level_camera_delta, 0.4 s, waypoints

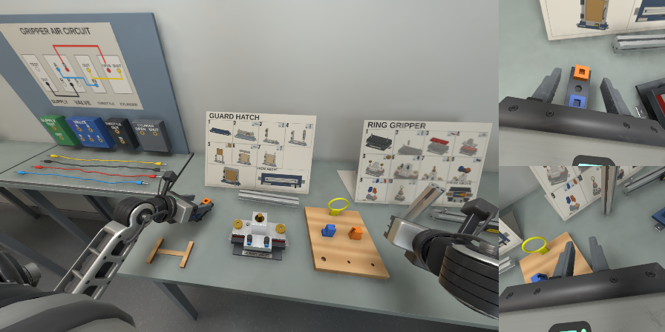R 362 349 220, 41 58 70, 86 0 -50, 24. L -168 437 366, 41 63 67, 85 0 -52, 65. Base. Head 22 38. Camera 494, 0 61 79, 100 0 0

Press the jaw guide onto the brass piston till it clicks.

R500500500 L500530500500501500500 B500500500
